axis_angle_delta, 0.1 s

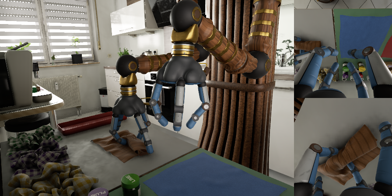R 636 3 777, 3 0 -100, 100 -7 3, 45, tips 0 -34 175, 135 0 166, 0 30 174, -133 0 168. L 625 246 908, 14 0 -99, -70 71 -10, 50, tips 0 35 179, 34 0 179, 0 -35 179, -35 0 179. Base. Camera 1007 630 1100, -58 -79 -22, -80 60 -5

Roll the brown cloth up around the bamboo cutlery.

right position: 0.0 0.1 -0.2; gripper: 5.5; thumb: 0.0 -0.4 0.2; index: 0.9 0.0 -0.7; middle: 0.0 0.4 0.3; ring: -1.1 0.0 -0.9
left gripper: 5.0; thumb: 0.0 0.0 0.0; index: 0.0 0.0 0.0; middle: 0.0 0.0 0.0; ring: 0.0 0.0 0.0
base: 0.0 0.0 0.0
